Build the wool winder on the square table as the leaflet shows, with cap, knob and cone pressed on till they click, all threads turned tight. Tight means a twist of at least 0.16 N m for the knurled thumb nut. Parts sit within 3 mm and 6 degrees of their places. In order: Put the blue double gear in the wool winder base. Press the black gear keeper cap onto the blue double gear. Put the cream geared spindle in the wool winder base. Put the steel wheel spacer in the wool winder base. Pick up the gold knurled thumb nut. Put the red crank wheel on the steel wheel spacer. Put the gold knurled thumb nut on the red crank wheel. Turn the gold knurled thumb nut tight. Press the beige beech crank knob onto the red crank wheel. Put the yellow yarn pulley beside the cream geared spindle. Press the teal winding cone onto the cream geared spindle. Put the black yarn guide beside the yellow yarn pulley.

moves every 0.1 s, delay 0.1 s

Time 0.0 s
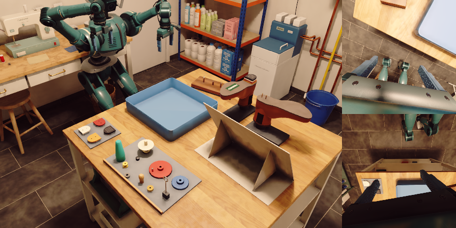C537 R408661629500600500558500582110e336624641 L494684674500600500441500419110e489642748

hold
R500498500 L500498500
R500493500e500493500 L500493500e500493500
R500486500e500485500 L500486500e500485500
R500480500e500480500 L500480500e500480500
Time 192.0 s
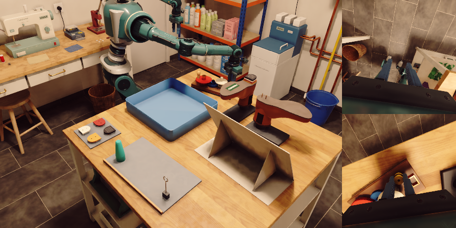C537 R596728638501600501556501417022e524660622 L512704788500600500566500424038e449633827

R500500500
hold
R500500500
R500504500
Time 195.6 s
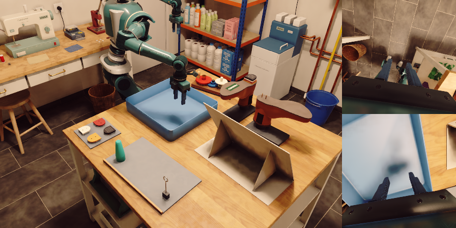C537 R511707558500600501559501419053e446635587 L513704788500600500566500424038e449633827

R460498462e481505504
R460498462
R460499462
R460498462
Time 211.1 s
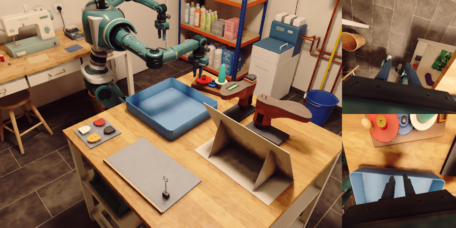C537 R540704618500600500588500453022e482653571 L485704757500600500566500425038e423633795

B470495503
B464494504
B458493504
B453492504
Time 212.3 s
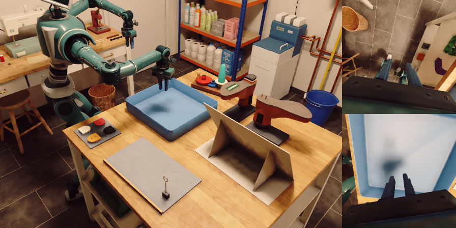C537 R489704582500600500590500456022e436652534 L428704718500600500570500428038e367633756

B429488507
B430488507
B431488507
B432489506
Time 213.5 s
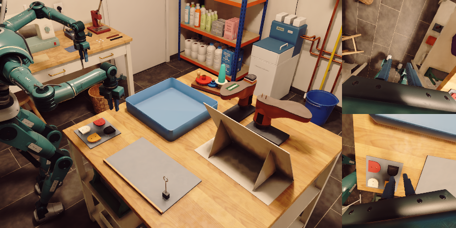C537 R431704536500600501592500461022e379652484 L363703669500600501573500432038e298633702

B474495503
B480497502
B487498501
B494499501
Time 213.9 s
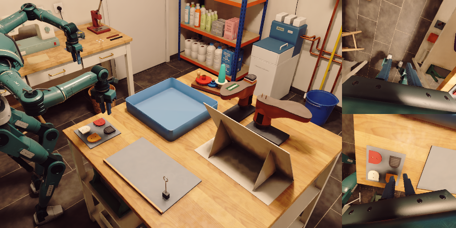C537 R423704529500600501593500462022e371652477 L354703662500600501574500433038e288633694

B498499502
B497496507
B493491514
B488487521
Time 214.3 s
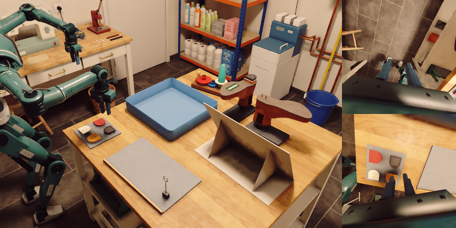C537 R424704530500600500593500464022e371652476 L352704662500600500575500434038e285633692

B485483527
B482480532
B480476538
B478473543
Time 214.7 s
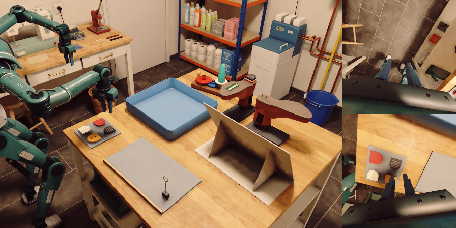C537 R425704533500600500596500472022e377652475 L343704658500600500580500441038e275633683

B475470548
B473467552
B472465556
B471463558
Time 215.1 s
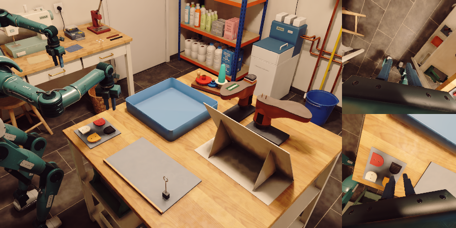C537 R428704539500600500599500487022e389653474 L328704650500600500588500453038e258633666

B469462560
B469461562
B468460563
B468460563
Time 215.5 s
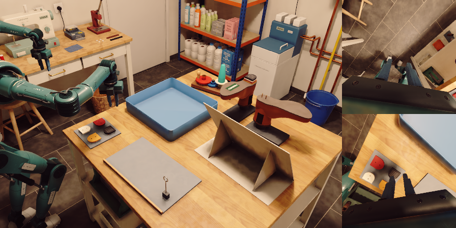C537 R431704547500600501600500505022e404653476 L311703637500600500596500471038e240633640

B469461562
B470462561
B470463559
B471464557
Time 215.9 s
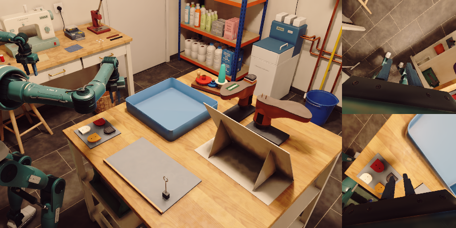C537 R432704555500600500597500524022e419653480 L297704621500600500599500489038e226633610

B473466553
B475469549
B477473544
B480476540
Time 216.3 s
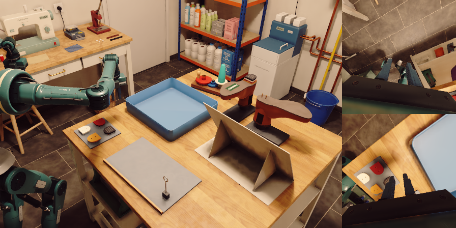C537 R431704562500600500592500539022e431653486 L288704606500600500600500505038e219633583

B482479534
B485482528
B488486522
B492491516
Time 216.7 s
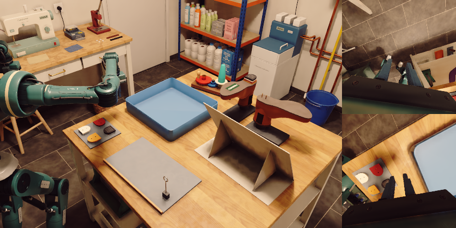C537 R431704566500600501588500548022e438653491 L284703596500600500599500515038e217633565

B495495510
hold
hold
hold
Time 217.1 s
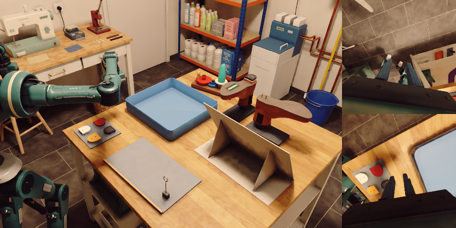C537 R430704567500600501587500550022e440653493 L283704594500600500598500517038e217633559

hold
hold
R506500488500499500500
R512500475
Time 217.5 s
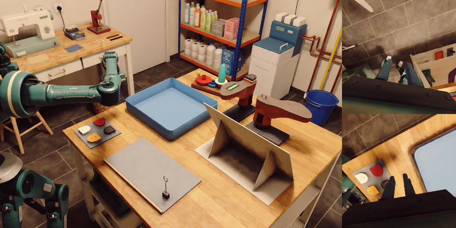C537 R430704567500600501586500550022e440652493 L283704594500600500598500517038e217633560

R517499463500498500500
R521499456500497500500
R523499452500497500500
R524499451499497500500
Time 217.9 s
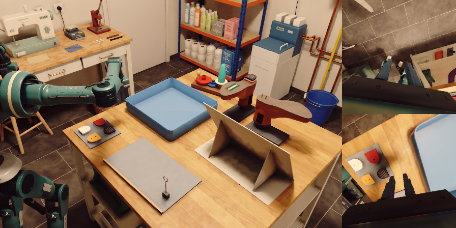C537 R438704550500600501585499553022e440644478 L283704594500600500598500517038e217633559

R524498451499497500500e488474458
R523499451500497501500e485477459
R523499451500497501500e483480462
R523499451499497500500e482483465
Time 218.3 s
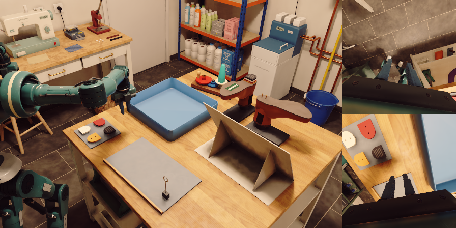C537 R448704528500600501582500557022e435632459 L283704594500600500598500517038e217633559

R524499451499498500500e482487469
R524499451500498500500e481489471
R523499451500497500500e482492474
R523499451499497500500e483494477
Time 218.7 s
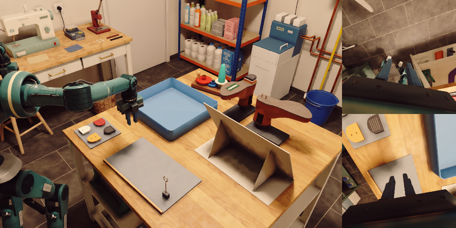C537 R458703507500600501580500560022e427625445 L283704594500600500598500517038e217633559

R524499451499497500500e484497479
R523499451499497500500e485500481
R523499451499497500500e487502483
R523499451500497500500e489504486
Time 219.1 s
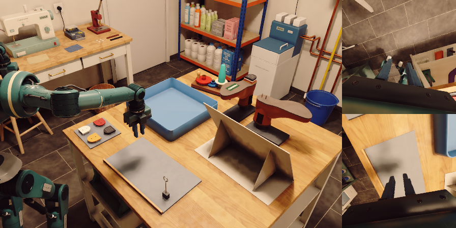C537 R468703485499600500577500564022e420624435 L283704594500600500598500517038e217633559

R523499451500497500500e491505488
R523499451e493507490
R524499451499498500500
R524499451499497500500
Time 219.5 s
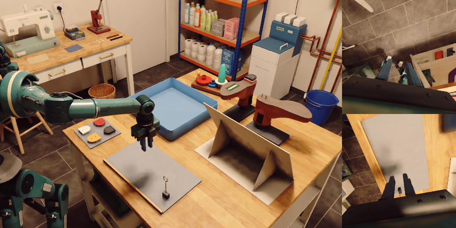C537 R479703463499600501575500566022e416627430 L283704594500600500598500517038e217633559

R523499451499497500500
R523499452500497499500
R522499454500497499500
R520500457499497500500
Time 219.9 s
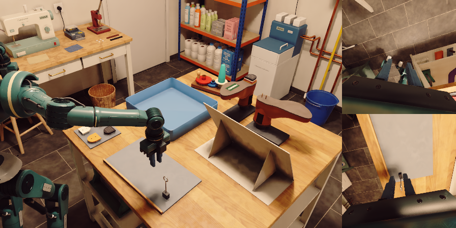C537 R489702442500600501572499570022e416631429 L283704594500600500598500517038e217633559

R516500467
R511500478499499500500
R506500489
hold
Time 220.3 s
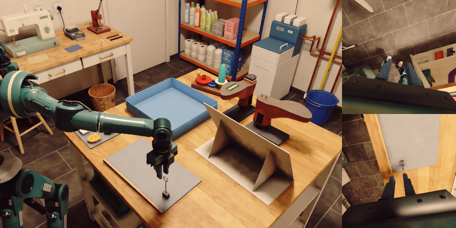C537 R495702429499600501570500572022e421636432 L283704594500600500598500517038e217633559

hold
hold
R503504505500499499500
R506510510501498499500
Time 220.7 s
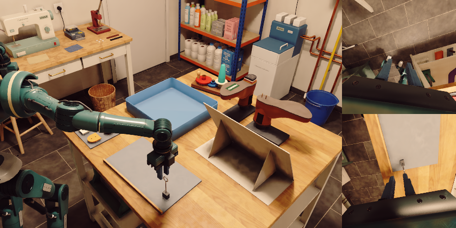C537 R495702429500600500570500572022e421636433 L283704594500600500598500517038e217633559

R506517510
R504521506
R502521502
R501518501500499500500
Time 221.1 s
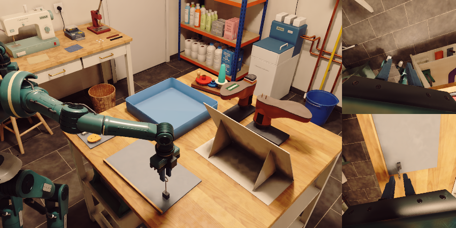C537 R497710432500600501569499573022e423640435 L283704594500600500598500517038e217633559

R500514500
R500509500
R500505500
hold
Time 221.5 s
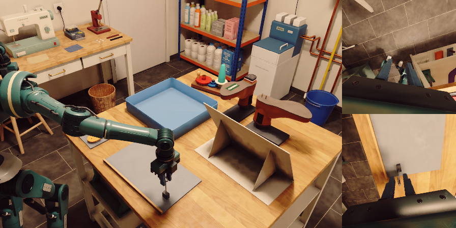C537 R497716432500600501568499573022e424643435 L283704594500600500598500517038e217633559

hold
R500500500500500500478
hold
hold
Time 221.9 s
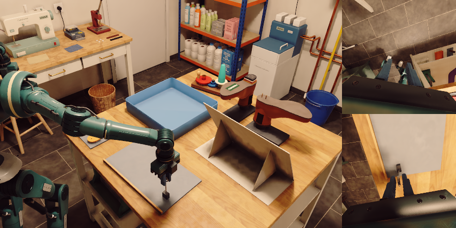C537 R497716432500600501568499573013e424644435 L283704594500600500598500517038e217633559

hold
hold
hold
R499488501
R498476505500501500500e495488495
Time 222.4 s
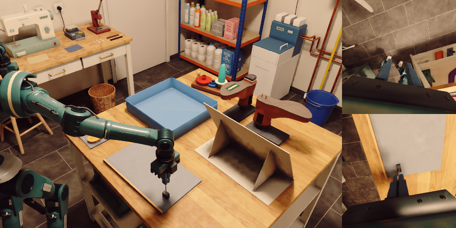C537 R497716432500600501568499573003e424644435 L283704594500600500598500517038e217633559

R495475517500502500500
R491481529500502500500
R489488540500503500500
R487492547501503500500
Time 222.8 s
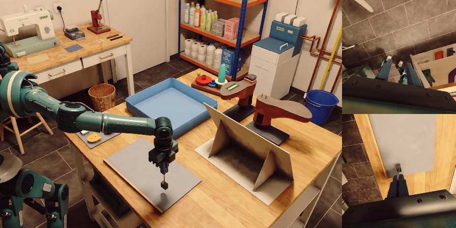C537 R495706440500600501569499572003e422637433 L283704594499600500598500517038e217633559

R486494550501503500500
R486494550501504500500
R486494550500504500500e504493507
R486494550500503500500
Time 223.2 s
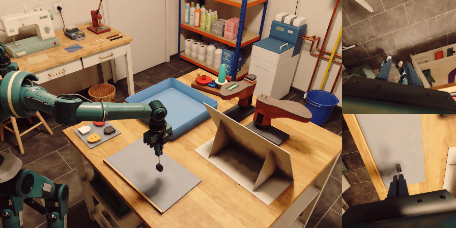C537 R489703461501600501573499568003e421630434 L283704594499600500598501517038e217633559

R486495550501503500500
R486495550501504500500
R486494551501504500500
R486494550500503500500
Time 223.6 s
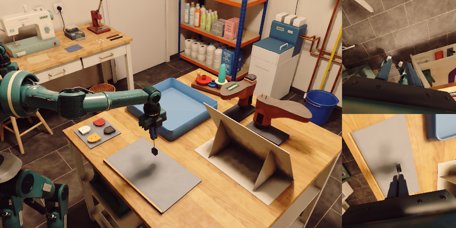C537 R483700483501600501577499564003e424628439 L283704594499600500598501517038e217633559

R486494550500503500500e513503520
R486494550501504501500e513506521
R486494550501504501500e513506523
R486495550500503500500e514508526
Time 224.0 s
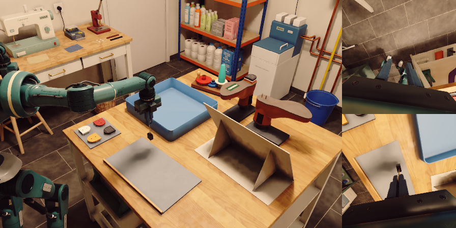C537 R477698505500600501580499560003e430628448 L283704594499600500598501517038e217633559

R486494550500503499500e514511528
R486495550500504500500
R486496549501504500500
R486497548501503500500
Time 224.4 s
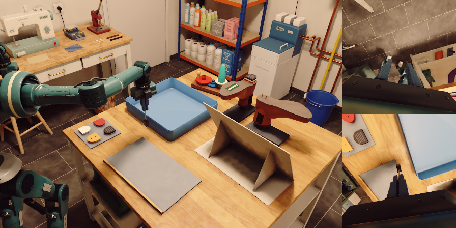C537 R471695527500600500583499555003e436633461 L283704594499600500598501517038e217633559

R488498541500503500500
R491499532500502500500
R495500517
hold
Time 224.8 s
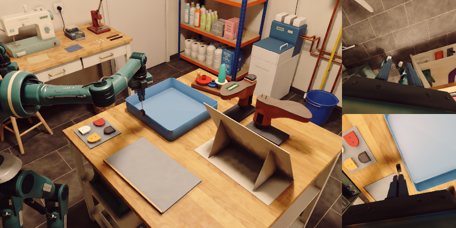C537 R466694545500600501586499552003e440641474 L283704594499600500598501517038e217633559

R500500500
hold
hold
B502502497
B505506491
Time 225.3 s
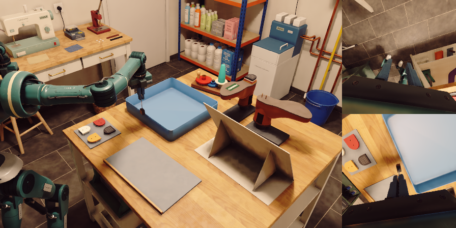C537 R466694546500600501586499552003e440641475 L283704594500600500598500517038e217633559

B509510484
B512513479
B515516473
B519520467
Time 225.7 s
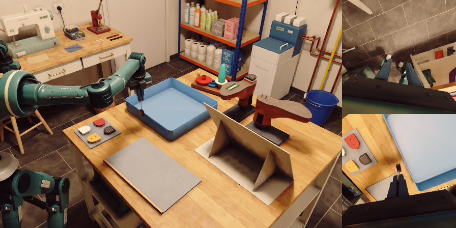C537 R465694543500600501588499548003e436641473 L284704598500600500599500513038e217633567

B522523462
B525525457
B527528453
B529530449
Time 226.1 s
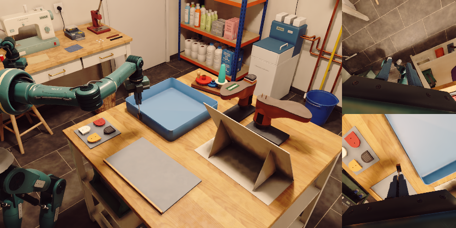C537 R463694534501600501593499538003e426641468 L289704610500600500600500502038e220633586

B531532446
B533533443
B535535441
B536536439
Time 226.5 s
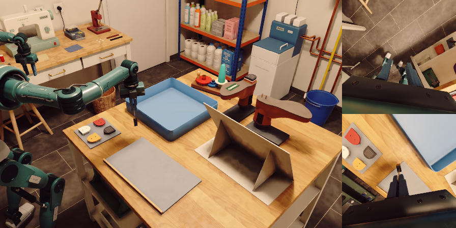C537 R458694522501600501598499522003e411641463 L299704625500600500599500485038e227633614

B536536438
B536536438
B536536439
B535535440
